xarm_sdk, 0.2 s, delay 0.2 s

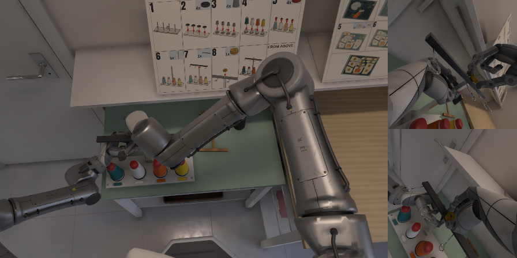R 536 145 1004, 0 1 -100, 90 43 1, 19, tips 16 34 134, 26 69 135, 7 68 135, -11 45 61. L 543 154 937, 0 -100 0, -100 0 -1, 6, tips 16 -36 134, 26 -57 134, 6 -58 134, -11 -47 60. Base. Camera 151 -5 1884, 41 -3 -91, -8 -100 0
right.set_servo_cartesian([536.2, 144.6, 1004.3, 179.7, -0.4, 115.2])
right.set_gripper_position(154)
right.move_thumb(15.9, 33.9, 133.6)
right.move_index(26.1, 69.3, 135.0)
right.move_middle(6.8, 68.5, 134.8)
right.move_ring(-10.6, 45.0, 61.2)
left.set_servo_cartesian([543.1, 154.4, 936.5, -107.9, -89.6, -162.4])
left.set_gripper_position(47)
left.move_thumb(16.1, -35.6, 134.1)
left.move_index(25.8, -57.5, 134.3)
left.move_middle(5.7, -57.6, 133.5)
left.move_ring(-10.6, -46.6, 60.3)
base.move(0.0, 0.0, 0.0)

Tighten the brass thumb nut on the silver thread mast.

right.set_servo_cartesian([533.5, 145.8, 1004.2, 179.9, -0.2, 99.4])
right.set_gripper_position(28)
right.move_thumb(19.9, 71.0, 116.6)
right.move_index(22.2, 47.3, 127.0)
right.move_middle(5.8, 48.5, 125.8)
right.move_ring(-10.6, 46.7, 60.4)
left.set_servo_cartesian([545.4, 155.1, 935.7, -102.4, -89.8, -167.4])
left.set_gripper_position(0)
left.move_thumb(13.2, -75.2, 115.8)
left.move_index(22.6, -45.9, 129.3)
left.move_middle(4.7, -39.6, 122.5)
left.move_ring(-10.6, -46.7, 60.3)
